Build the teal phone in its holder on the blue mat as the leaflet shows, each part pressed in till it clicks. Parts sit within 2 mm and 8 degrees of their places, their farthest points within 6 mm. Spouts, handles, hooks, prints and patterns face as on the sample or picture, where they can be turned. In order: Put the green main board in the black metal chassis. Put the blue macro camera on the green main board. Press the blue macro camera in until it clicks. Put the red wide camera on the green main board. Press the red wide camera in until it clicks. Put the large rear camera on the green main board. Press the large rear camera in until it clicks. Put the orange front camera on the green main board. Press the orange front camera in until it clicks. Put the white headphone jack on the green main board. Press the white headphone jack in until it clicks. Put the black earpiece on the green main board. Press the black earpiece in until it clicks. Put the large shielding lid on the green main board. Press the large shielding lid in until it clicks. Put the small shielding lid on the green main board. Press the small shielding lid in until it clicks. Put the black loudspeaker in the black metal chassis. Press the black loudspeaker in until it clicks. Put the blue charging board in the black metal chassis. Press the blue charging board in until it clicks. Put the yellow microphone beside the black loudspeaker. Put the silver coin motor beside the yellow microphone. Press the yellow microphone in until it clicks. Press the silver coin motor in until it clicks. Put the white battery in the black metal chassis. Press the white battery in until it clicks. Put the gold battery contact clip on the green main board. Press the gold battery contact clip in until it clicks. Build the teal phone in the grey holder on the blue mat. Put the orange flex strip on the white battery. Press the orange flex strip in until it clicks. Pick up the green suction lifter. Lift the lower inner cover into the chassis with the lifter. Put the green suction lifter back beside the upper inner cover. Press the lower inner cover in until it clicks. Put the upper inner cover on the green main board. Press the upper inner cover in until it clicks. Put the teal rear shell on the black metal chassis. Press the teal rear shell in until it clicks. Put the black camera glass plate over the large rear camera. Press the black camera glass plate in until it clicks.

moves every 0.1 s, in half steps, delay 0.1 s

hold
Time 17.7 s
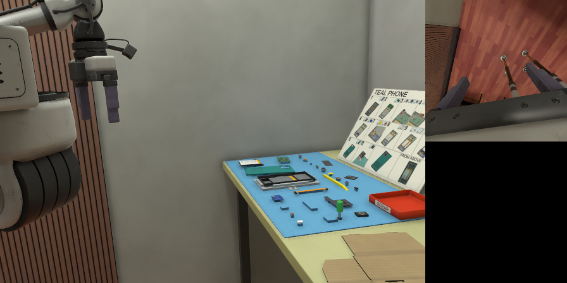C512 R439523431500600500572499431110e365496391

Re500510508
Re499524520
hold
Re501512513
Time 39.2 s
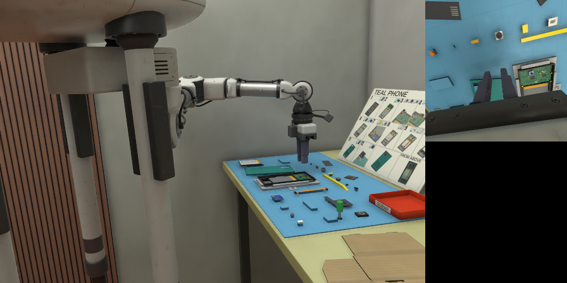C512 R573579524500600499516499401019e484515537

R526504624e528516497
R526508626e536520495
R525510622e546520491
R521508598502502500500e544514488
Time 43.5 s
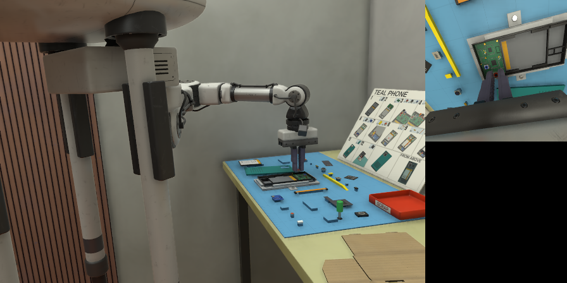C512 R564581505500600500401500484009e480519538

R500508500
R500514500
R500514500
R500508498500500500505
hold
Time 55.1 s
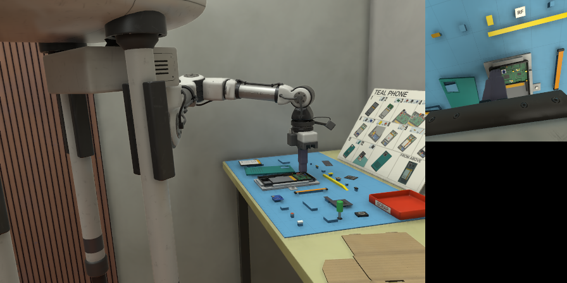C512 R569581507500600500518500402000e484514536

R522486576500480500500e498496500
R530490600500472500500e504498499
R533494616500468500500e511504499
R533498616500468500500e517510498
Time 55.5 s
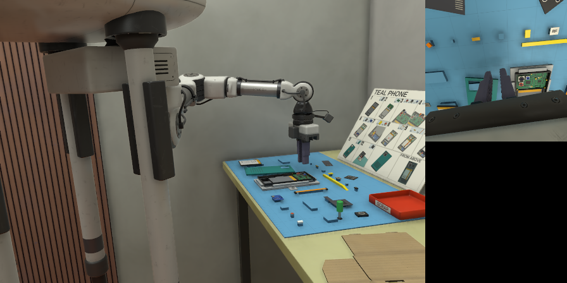C512 R574579526500600499535500406016e485514536

R535504616502468500500e526516496
R534508612502468500500e533516494
R526508591502474499500e533512494
R518502566502482499500e524504494
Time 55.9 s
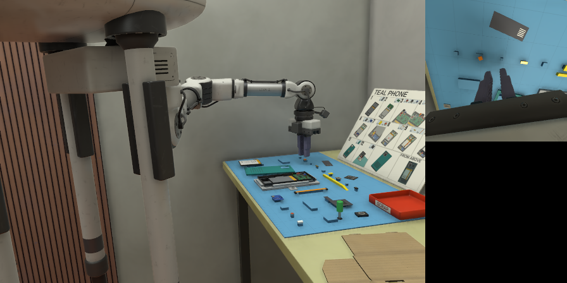C512 R579580546499600499553500415016e490516535

R510498535e513504497
Re506502500
R502500500500500500500
hold
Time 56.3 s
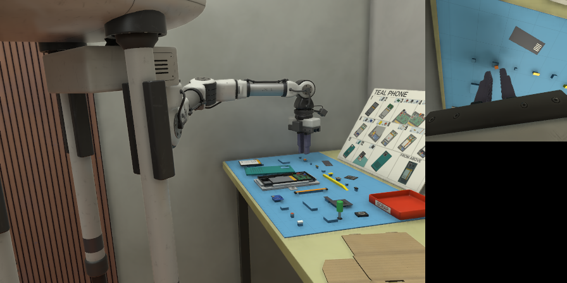C512 R581580552500600500557500418016e493517535

hold
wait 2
R500514500
R500524500
R500528498
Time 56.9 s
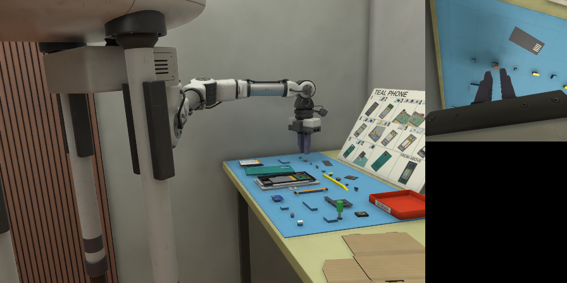C512 R581582552500600500557500418016e493519535

R500522498
R500516500
R500510502
hold
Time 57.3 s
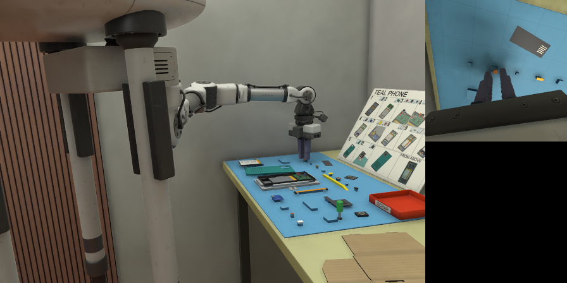C512 R581586552500600500557500418016e493521535

hold
R500500500500498500491
hold
R500500498500500500500
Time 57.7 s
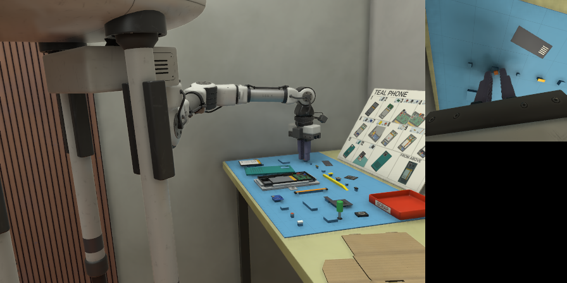C512 R581586552500600500558500418015e493521535

hold
hold
hold
R500484502500500500497
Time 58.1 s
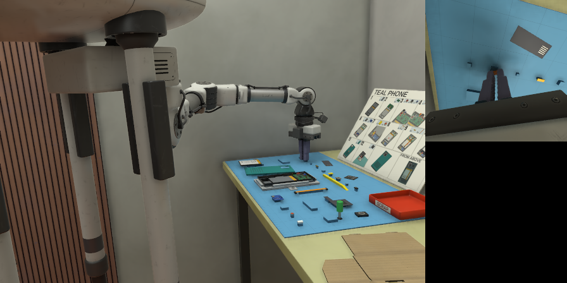C512 R581586552500600500558500418007e493521535

R499468498
R494468476500506500500e488474499
R488478448500512500500
R481486413500522500500
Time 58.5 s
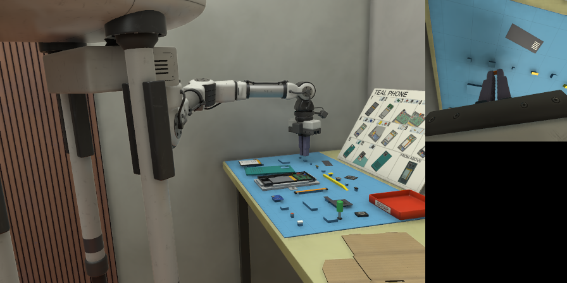C512 R581581549500600500555500417006e492518535

R473488386500528500500e468480504
R469494370500532500500e472482503
R468498366500532502500e481486501
R468506366498532501500e492490500
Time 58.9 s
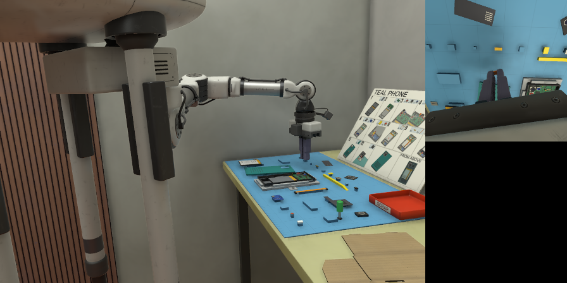C512 R575579526500600501538500408006e486514536

R468510372498532501500e502494499
R475512395498526500500e511498497
R484510424500518500500
R491508461498510500500
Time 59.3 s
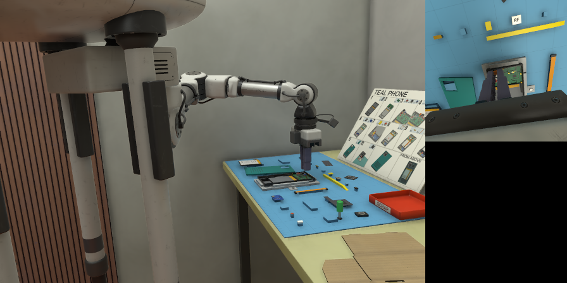C512 R570581502500600501519500402006e486512536

R498502485
hold
R500500500
R500502500
R500506500
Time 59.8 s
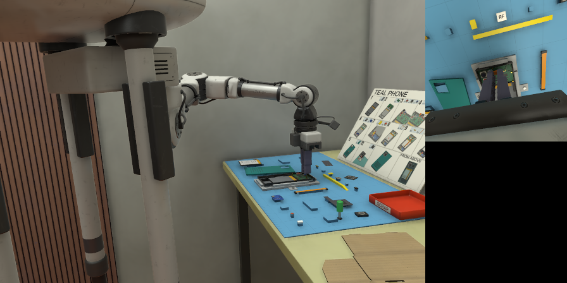C512 R569581499500600500516500401006e487513535

R500510500
R500510500
R502508500502500500505
hold
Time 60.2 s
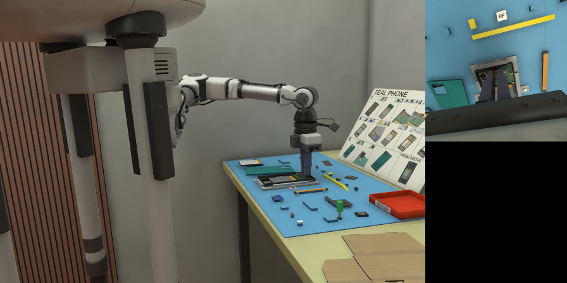C512 R569583499500600500516499401006e487514536

hold
hold
hold
hold
